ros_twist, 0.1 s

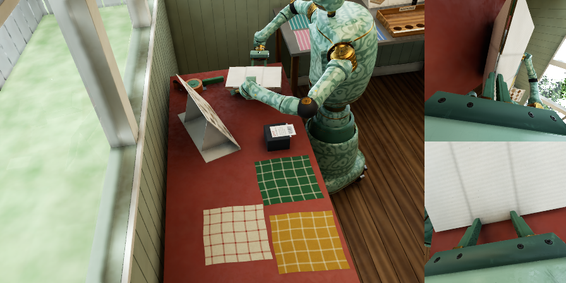R 408 -274 20, 16 80 -58, 98 -18 1, 64. L 481 117 187, -14 -81 -57, -9 -56 82, 6. Base. Camera 607 1687 1353, 6 -72 -70, -99 3 -11

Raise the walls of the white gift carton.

right_twist: {linear: {x: -0.001, y: 0.095, z: -0.002}, angular: {x: 0.00, y: 0.00, z: 0.00}}
right_gripper: {position: 0.064}
left_twist: {linear: {x: -0.013, y: 0.012, z: 0.079}, angular: {x: 0.00, y: 0.00, z: 0.00}}
left_gripper: {position: 0.008}
cmd_vel: {linear: {x: 0.000, y: 0.000}, angular: {z: 0.00}}
